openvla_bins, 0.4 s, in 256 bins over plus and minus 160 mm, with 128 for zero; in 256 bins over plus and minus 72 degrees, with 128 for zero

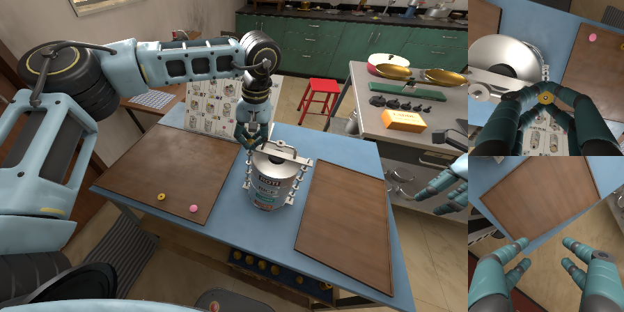R 442 86 392, 0 67 75, 85 -39 35, 48, tips 19 -32 131, 19 32 131, -19 33 131, -19 -32 131. L 46 -42 503, 0 67 75, -99 -8 7, 0, tips 18 7 131, 19 -5 131, -19 -7 131, -19 5 131. Base. Head 16 48. Camera 582, 0 -67 -75

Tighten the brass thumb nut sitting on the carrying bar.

128 128 128 128 128 128 111 128 128 128 128 128 128 128 128 128 128 128 128 128 128 128 128 185 193 0 128 127 128 128 130 127 128 130 127 128 126 127 128 128 128 128 128
